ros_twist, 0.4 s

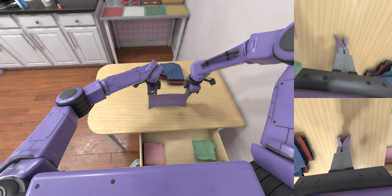R 513 -271 917, 2 0 -100, -100 2 -2, 3. L 517 -51 917, 2 0 -100, 100 -1 2, 3. Base. Head -3 58. Camera 119 -4 1522, 53 -3 -85, -5 -100 0

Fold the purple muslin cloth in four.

right_twist: {linear: {x: 0.054, y: 0.030, z: 0.030}, angular: {x: -0.01, y: -0.13, z: 0.02}}
right_gripper: {position: 0.002}
left_twist: {linear: {x: 0.048, y: 0.029, z: 0.030}, angular: {x: 0.01, y: -0.13, z: 0.02}}
left_gripper: {position: 0.003}
cmd_vel: {linear: {x: 0.000, y: 0.000}, angular: {z: 0.000}}
head: {pan: 0.00, tilt: 0.00}
